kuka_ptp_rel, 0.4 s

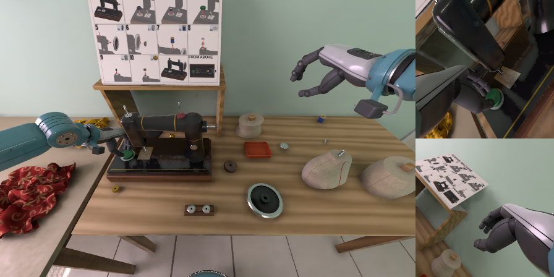R joints 106 76 -75 134 49 -51 56, 536 -229 368, 56 18 -81, 76 26 59, 26, tips 15 26 125, 24 67 125, 6 68 126. L joints 76 68 -76 106 61 -50 30, 551 322 94, -1 0 -100, -96 26 1, 17, tips 15 -31 124, 24 -63 125, 7 -63 125. Torso joints 223. Base. Head 0 46. Camera 185 0 538, 70 0 -72, 0 -100 0

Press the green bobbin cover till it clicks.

R: PTP_REL {A1 -0.03, A2 -0.15, A3 -0.04, A4 -0.15, A5 -0.04, A6 -0.01, A7 -0.02}
R: GRIP(26.3)
L: PTP_REL {A1 -1.33, A2 -0.63, A3 -0.38, A4 -1.00, A5 -1.21, A6 1.43, A7 0.30}
L: GRIP(17.2)
